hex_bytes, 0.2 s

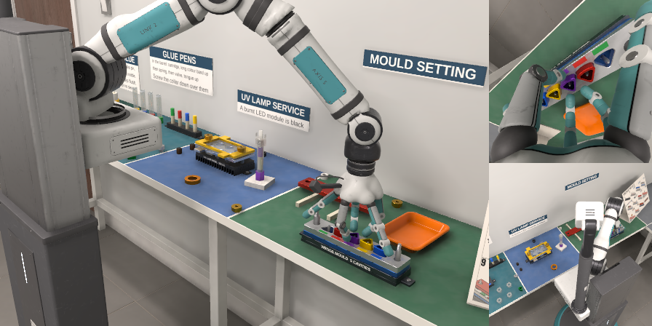R 255 567 998, 0 100 0, 73 0 69, 37, tips 0 -26 147, 112 -36 130, 15 22 146, -16 21 146, -110 -36 132. Base. Camera 633, 0 37 93, 100 -1 0

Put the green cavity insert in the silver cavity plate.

86A7EF6EA800800800C428008008008008008008008008008008008007EE7F97F8800800800
